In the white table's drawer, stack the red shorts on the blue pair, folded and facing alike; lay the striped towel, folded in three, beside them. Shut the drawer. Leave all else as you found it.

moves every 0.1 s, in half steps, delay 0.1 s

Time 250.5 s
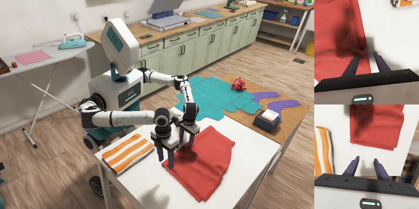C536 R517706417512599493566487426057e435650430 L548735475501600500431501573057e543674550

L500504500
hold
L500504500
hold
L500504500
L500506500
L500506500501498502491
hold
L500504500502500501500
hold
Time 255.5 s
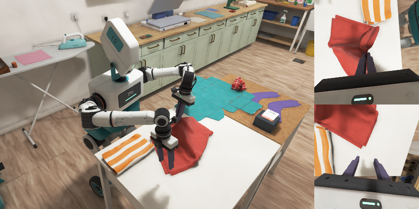C536 R517706416512599493566487426057e435650430 L535704496486598487431500572006e551663574

L477492529
L479494531499502504500
L479496530499502504500
L480498526496500505500
L487498515
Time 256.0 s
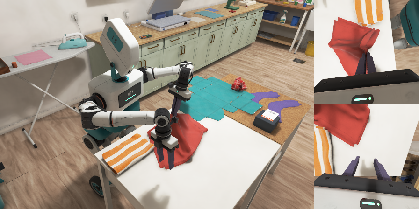C536 R517706416512599493566487426057e435650430 L529702504483597484431499572006e553664582

hold
hold
hold
hold
hold
R512502518500498500500
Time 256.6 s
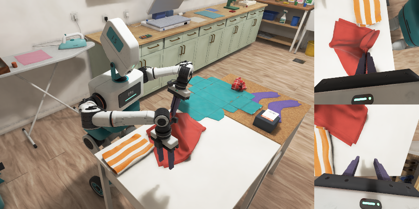C536 R517706416512599493566487426057e435650430 L528702505482597484431499572006e554665585

R525504538501496502504
R532504548501494504500
R534506551501494504507
R537510554503494505500
R539514554503492505504
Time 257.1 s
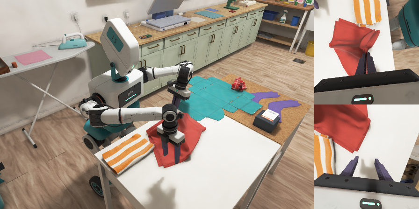C536 R524707427509599494570490429064e442650433 L528702505482597484431499572006e554665584

R540516557501492504500
R540518557501492504503
R540520557503492505500
R541522555503492505500
R541524555501492504500
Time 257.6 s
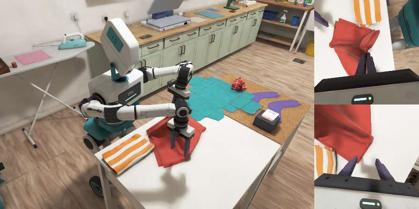C536 R536712442504600497575495434071e457652441 L528702505482597484431499572006e554665584

R539526553501492502500
R538530550501490502500
R537532546502490501500
R534536543502490501500
R531536538502492501500
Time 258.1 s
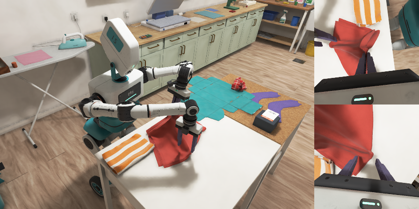C536 R546720456501600499581498441071e470658452 L528702505482597484431499572006e554665584

R530534535500492500500
R525532530500494500500
R514520518
R505506505500498500500
hold
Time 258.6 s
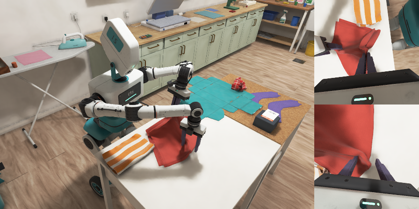C536 R552728463500600500584500445071e477665460 L528702505482597484431499572006e554665584

hold
hold
R502480501500504500500
R502462501500508500500
R505466505500512500500
R509480511502514501500
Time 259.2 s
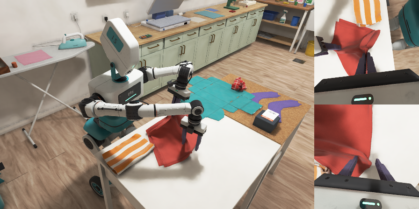C536 R552723463500600500582500443071e477663462 L528702505482597484431499572006e554665585

R519494522502518501500
R523504529500520500500
R513522520498514499500
R501540504
R496546493
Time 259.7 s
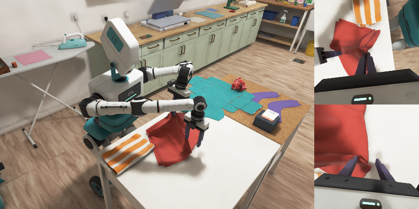C536 R556723469500600500573500432071e482666472 L528702505482597484431499572006e554665585

R495544495
R495540496
R495534495
R497520495e498498493
Re500494500
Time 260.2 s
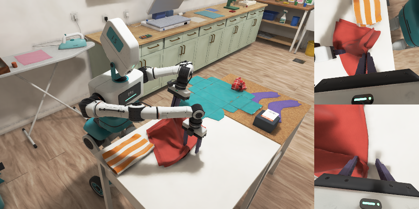C536 R555734467500600500573500431071e480669464 L528702505482597484431499572006e554665585

hold
hold
hold
hold
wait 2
R504488495 L498496501
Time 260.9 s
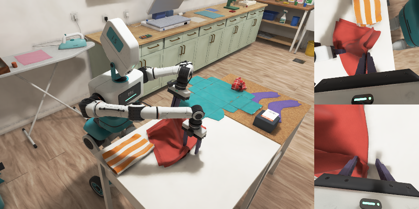C536 R555734467500600501573501431071e480668465 L528702505482597484431499572006e554665584

R504474493 L496496499498500501500
R504466493 L494496498495500503500
R504466495498498499500 L492498498495500503500
R503470497 L488502497495500503500
R501478498 L481506493495500505500
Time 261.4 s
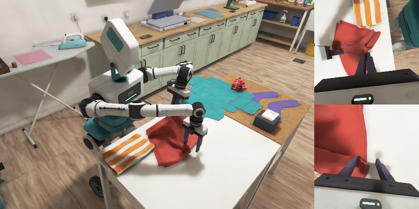C536 R555728466500600500573500432071e480666467 L527702505481596481431500572006e554666585

R500482500 L473512486494502507500e502506501
R501486498 L463520483493502509500
R501490498 L459528482493500509500
R499492498 L461530483492500506500
L466530486495500505500
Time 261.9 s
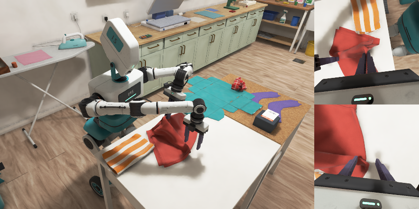C536 R555724465500600500573500432071e481665470 L519707501476594476431500572006e555669585

L471528492495500505500
R500502500 L476530495496500505500
R500504500 L480528497497500503500
R500506500 L482528497
R500506500 L484526500498500501500
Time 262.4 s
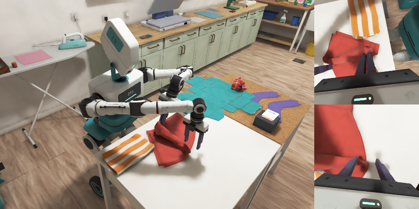C536 R555723465500600500573500432071e481665469 L512715499472592472431501572006e556674585

R500504500 L490516499
hold
hold
hold
R503506505500498500500
R506514510500496500497
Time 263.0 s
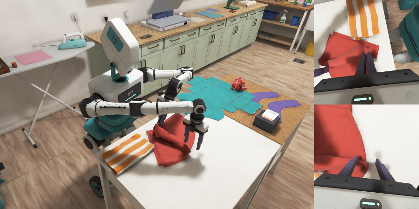C536 R555724465500600500573500432071e481665469 L509718499472591471431501572006e556676586

R506518510500494500500
R503520505500494500500
R501524502501494498500
R500528500501492498500
R497522497500492500500
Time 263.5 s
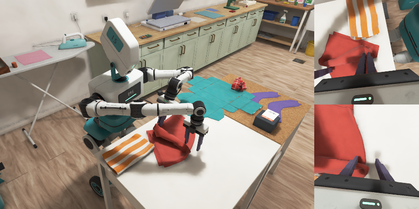C536 R556729467500600500576500436068e481667469 L510718499472591471431501572006e556676586

R493516494500492500500
R489508489
R484504483
R483502481
R484504483
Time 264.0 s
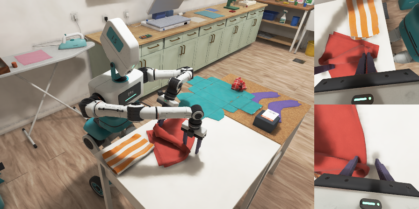C536 R554733465501600500580499440068e478667462 L509718499472591471431501572006e556676586

R485508486
R489510489
R494506492
hold
R498502499
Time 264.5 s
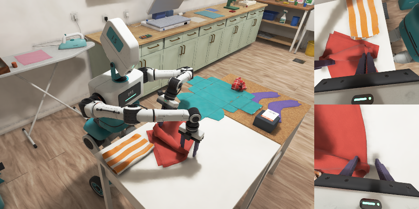C536 R551735461501600500580499440068e475666457 L509718499472591471431501572006e556676586

hold
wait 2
R500502500501500502494
R497504503503500505486
R495504505504498507500
R495504505504498507480
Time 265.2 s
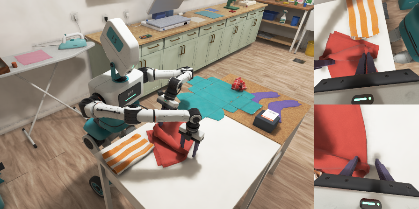C536 R550735462499600501579502439068e476667457 L509718499472591471431501572006e556676586

R495504503503500505500
R495502503503500505500
R497500503
hold
R500500500
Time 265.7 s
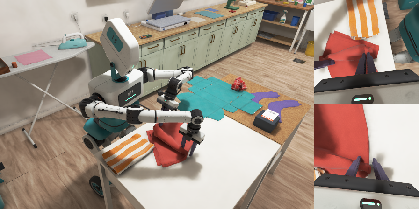C536 R549736463494600505580508440048e478669460 L510718499472591471431501572006e556676586

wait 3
R500504500
hold
R500504500
R500504500
R500506500
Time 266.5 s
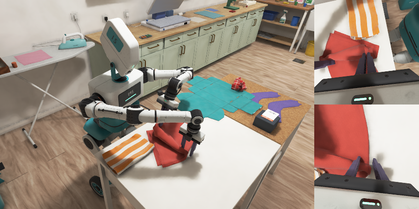C536 R549736463494600504580508440048e478669460 L509718499472591471431501572006e556676586

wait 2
R500506500500500500493
hold
R498504501
hold
R500506500
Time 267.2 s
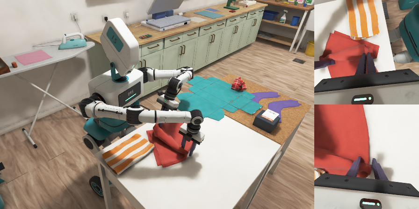C536 R548736463493600505580508440041e478669460 L509718499472591471431501572006e556676586

hold
R501504498500500500493
R500506500
R498506501498500499492
R495506503
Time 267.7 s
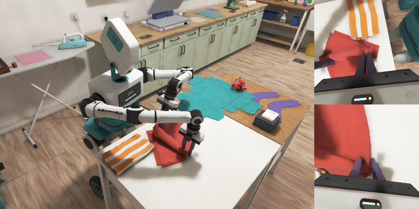C536 R548736463493600505580509440027e478669460 L509718499472591471431501572006e556676586

R495506503500500500493
R495506503
R495508503500500500493
R493508504
R493508504500500500493
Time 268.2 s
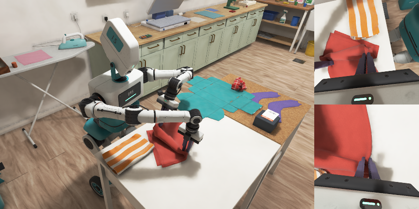C536 R547736464494600504580508440014e477668458 L509718499472591471431501572006e556676586

R493508504
R493508504500500500495
R492508506499500502495
R492508506
R492508506
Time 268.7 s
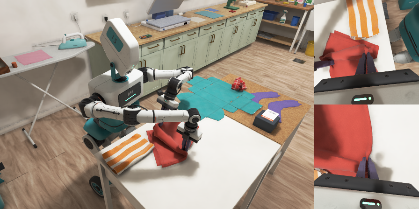C536 R546736465494600504579507440009e475667456 L509718499472591471431501572006e556676586

R493508504
hold
hold
hold
R497496503500500500500 L501498502502500499500
R499482504499502498500 L501496502
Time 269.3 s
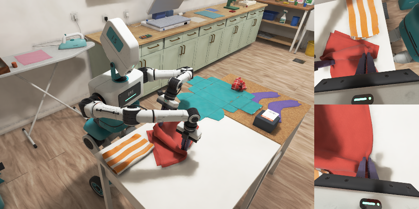C536 R545736465494600504579507440008e475666455 L509718499472591471431501572006e556676586

R499468502497504495500 L501494504505500497500
R501460502497506495500 L502492507505500497500
R503458503497506495500 L504490507505500497500
R503458503497506497500 L504488509503500497500
R503456505497506497500 L504486509504500495500e498482501
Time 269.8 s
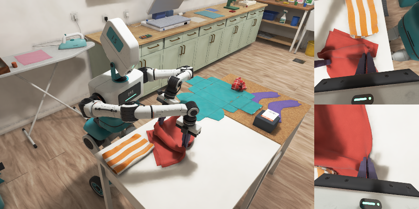C536 R546727466498600501577502436004e472661455 L510716501474593475431500572006e555674584

R503454505499508496500 L505484512505500495500e497478503
R505452505499508498500 L506480514507500496500
R505454505497510497500 L506476514505500495500
R506456510497510497500 L508472517505500495500
R504458509499508498500 L507470519505500497500
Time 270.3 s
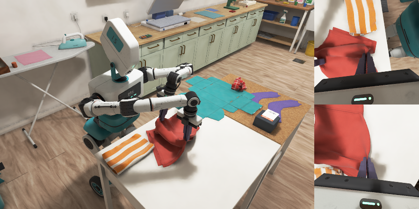C536 R547714468501600499572498430004e472655458 L512711504478595479431500572006e554668584

R506460510499508498500 L509470519505500497500
R506462508496508499500 L509470519505500495500
R506464508496506499500 L510470517
R504470507499506498500 L506472516503500497500
R503482503 L504484509
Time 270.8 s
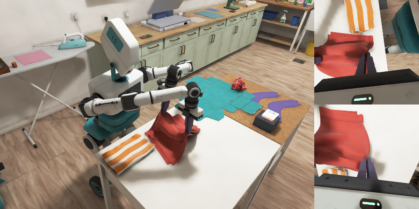C536 R548704470503600497567496425004e473651464 L514703509482597482430500572006e553664586

L501494502
hold
hold
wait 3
R500498500 L500498500
R500490500e499486502 L500490500e499486502
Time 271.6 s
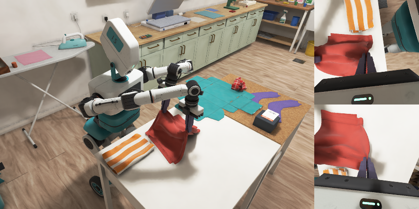C536 R548702470503600497566496425004e473651465 L515701510482597483430500572006e553663586

R499476502e499472502 L500476500e499472502
R499460502e499462502 L500462500e500462500
R500452500e501458504 L500452500e499456498
R501448498e502456507 L498448499e499454498
R500454500e501458502 L498454501e498456499
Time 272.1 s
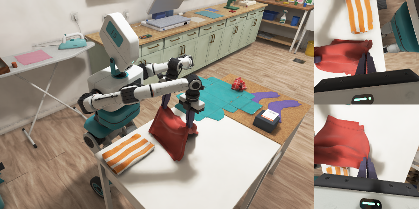C536 R548693471503600497566496425004e473643466 L515692510482597483430500572006e553655586

R500458500e500460500 L499456502e500458500
R500460500e500460500 L500458500e500460500
R500460500e500460500 L500460500e500460500
R500460500e500460500 L500462500e500460500
R500462500e500460500 L500462500e500460500
